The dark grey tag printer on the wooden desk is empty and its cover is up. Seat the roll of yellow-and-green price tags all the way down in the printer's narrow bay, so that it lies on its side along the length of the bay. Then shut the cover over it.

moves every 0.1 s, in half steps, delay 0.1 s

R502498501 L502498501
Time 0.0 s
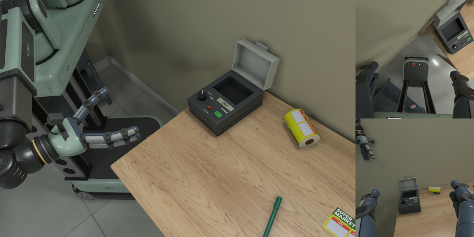C550 R445613350582507556556509417126t500425646i512574647m488574647e388606339 L489594484501600500492500400126t500575645i512426647m488426647e467544491

R500502503 L502504501
R500514503e500516500 L500514503e500516500
R499530502e500532500 L499530502e500532500
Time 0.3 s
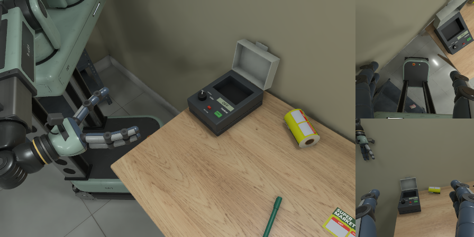C550 R445613350582507556556509417126t500425646i512574647m488574647e388606339 L489594483501600500492500400126t500575645i512426647m488426647e467544491

R500546500e500548500 L499548502e499548502
R500556500e501554498 L502556501e500556500
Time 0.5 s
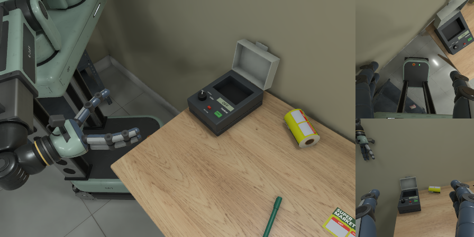C550 R445615350582507556556509417126t500425646i512574647m488574647e388608340 L489596484501600500491500400126t500575645i512426647m488426647e467546491

R502556501e500556500 L502558501e500558500
R502554501e500556500 L502556501e500556500
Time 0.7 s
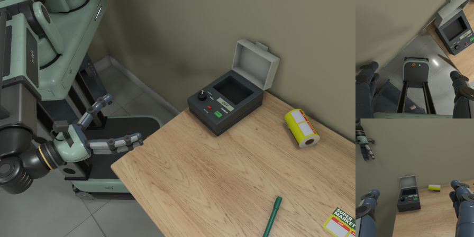C550 R445621350582507556556509417126t500425646i512574647m488574647e388615339 L489603484501600500491500400126t500575645i512426647m488426647e467553491

R500552503e500554500 L499554502e497554500
R500554503e500556500 L499554502e500556500
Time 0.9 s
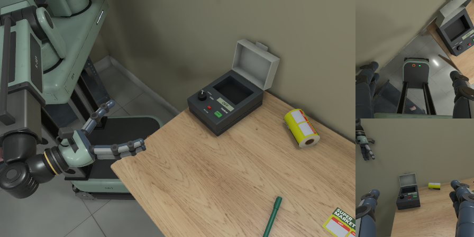C550 R445626350582507556556509417126t500425646i512574647m488574647e388620339 L489608484501600500491500400126t500575645i512426647m488426647e467558491

R500552503e500554500 L500552503e500552500
R500546500e500546500 L502544501e500546500
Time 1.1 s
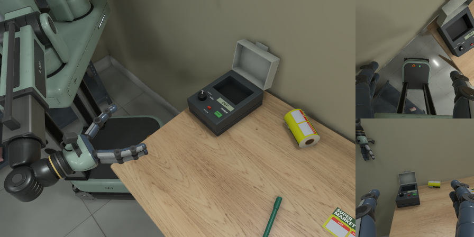C550 R445630350582507556556509417126t500425646i512574647m488574647e388622339 L489611484501600500491500400126t500575645i512426647m488426647e467560491

R500546500e500548500 L502546501e500548500
R500548500e500550500 L500548500e500550500
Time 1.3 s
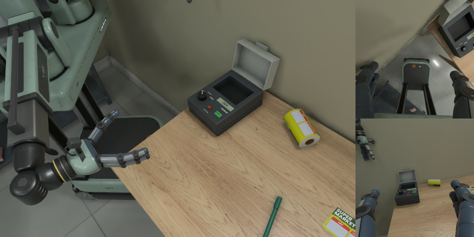C550 R445635350582507556556509417126t500425646i512574647m488574647e388629339 L489616484501600500491500400126t500575645i512426647m488426647e467567491

R502544501e500548500 L499546502e500548500
R502532501e500536500 L500532503e500536500
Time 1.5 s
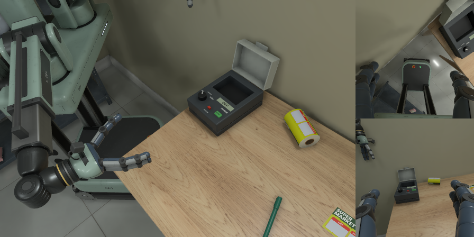C550 R445639350582507556556509417126t500425646i512574647m488574647e388633339 L489621483501600500492500400126t500575645i512426647m488426647e467571491

L500516503
hold
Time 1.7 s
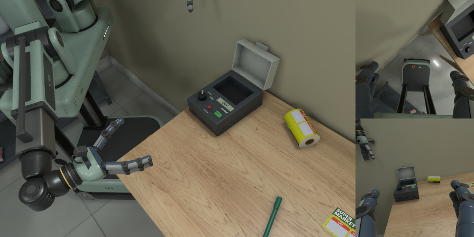C550 R445642350582507556556509417126t500425646i512574647m488574647e388635339 L489623484501600500491500400126t500575645i512426647m488426647e467573491

hold
hold
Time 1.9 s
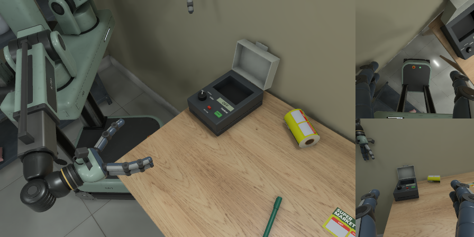C550 R445642350582507556556509417126t500425646i512574647m488574647e388636339 L489624484501600500491500400126t500575645i512426647m488426647e467573491

hold
hold
R520502507498502503500
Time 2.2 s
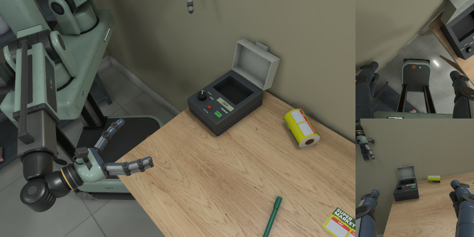C550 R445643350582507556556509417126t500425646i512574647m488574647e388636339 L489624484501600500491500400126t500575645i512426647m488426647e467573491

R542504517495504506500
R575508526492506514500
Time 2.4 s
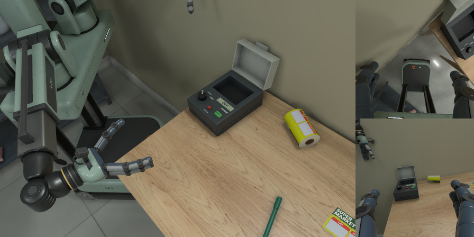C550 R447643350583508556555509417126t500425646i512574647m488574647e390635341 L489624484501600500492500400126t500575645i512426647m488426647e467574491

R598512533490510517500
R614516538489512522500
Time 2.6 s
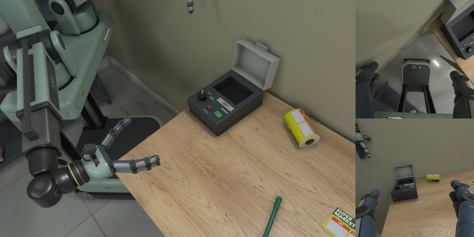C550 R451644352583511555554509416126t500425646i512574647m488574647e392634342 L489624484501600500492500400126t500575645i512426647m488426647e467574491

R620516540487512520500
R622516541487512520500
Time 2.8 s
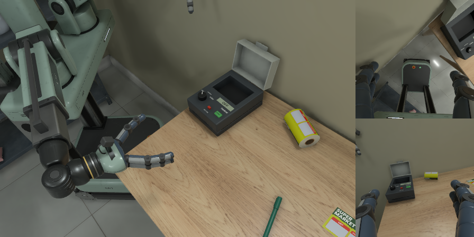C550 R461645355584518552551510414126t500425646i512574647m488574647e400632346 L489624484501600500491500400126t500575645i512426647m488426647e467574491

R622516541487512520500
R622516541487512520500
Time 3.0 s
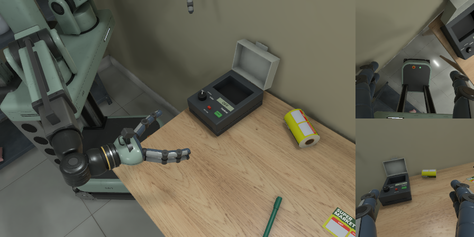C550 R474647359584526547547510412126t500425646i512574647m488574647e412629352 L489624484501600500491500400126t500575645i512426647m488426647e467574491

R622514541487512520500
R623516540487514520500
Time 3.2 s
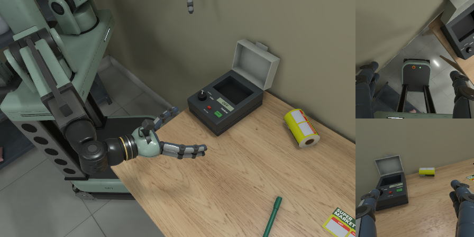C550 R482649361584532545544509411126t500425646i512574647m488574647e417628355 L489624484501600500491500400126t500575645i512426647m488426647e467574491

R623516540486514522500
R624516541486514522500
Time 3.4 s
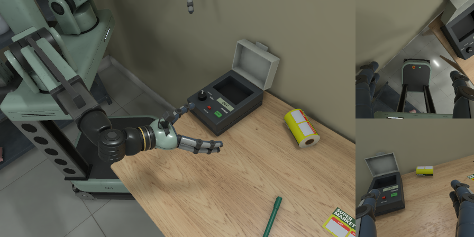C550 R495651365583540539539509408126t500425646i512574647m488574647e430626361 L489624484501600500491500400126t500575645i512426647m488426647e467574491

R623516542489512522500
R622516541489512522500
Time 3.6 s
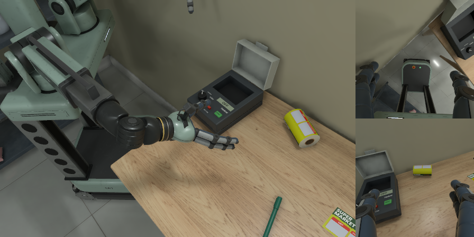C550 R503652367582545536536508407126t500425646i512574647m488574647e435624363 L489624484501600500492500400126t500575645i512426647m488426647e467574491

R623518540487512520500
R618522539487514520500
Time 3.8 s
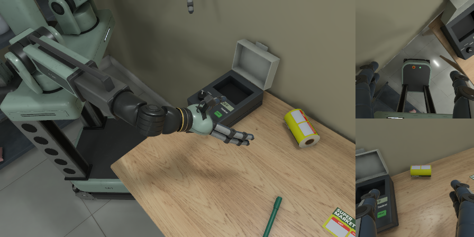C550 R513654371579552532533507406126t500425646i512574647m488574647e446623367 L489624484501600500491500400126t500575645i512426647m488426647e467574491

R614532538487514520500
R603548532487512520500
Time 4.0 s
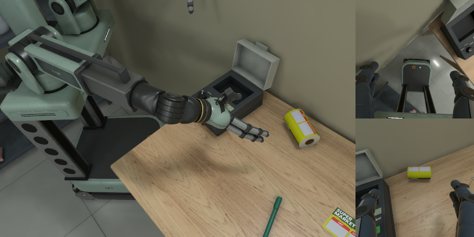C550 R526657375576559525528505404126t500425646i512574647m488574647e461621374 L489624484501600500491500400126t500575645i512426647m488426647e467574491

R590562527487512520500
R568566519488510519500
